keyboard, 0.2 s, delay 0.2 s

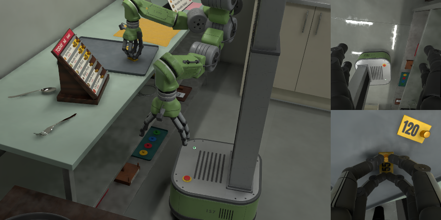R -121 900 1819, 0 100 0, 66 0 75, 5, tips 18 -9 147, 18 11 147, -18 6 146, -18 -5 146. L 32 837 1105, 0 100 0, -96 0 28, 126, tips 18 74 147, 18 -74 147, -18 -74 147, -18 74 147. Base. Camera 927, 2 56 83, 100 -4 0

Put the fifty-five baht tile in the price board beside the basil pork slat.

R> a2 r11 s2 e2 j2 x5 thumb 0 1 0 index 0 -2 -1 middle 0 -3 -1 ring 0 2 -1
